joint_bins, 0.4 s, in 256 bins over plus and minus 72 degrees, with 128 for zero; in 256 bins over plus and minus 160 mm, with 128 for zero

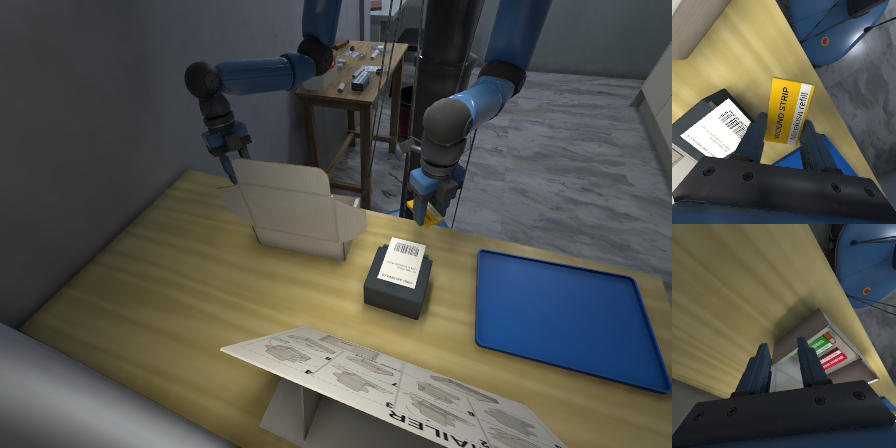R joints 5 14 92 13 -101 -79, 539 -208 145, 9 22 -97, -97 23 -4, 36. L joints 2 -9 115 -1 -107 59, 375 228 121, 0 2 -100, -88 48 1, 44. Torso joints 831. Base. Camera 849 394 635, -48 -46 -75, -62 78 -7

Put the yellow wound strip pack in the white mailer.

128 128 128 128 128 128 99 97 144 111 129 129 130 117 128 128 128 128
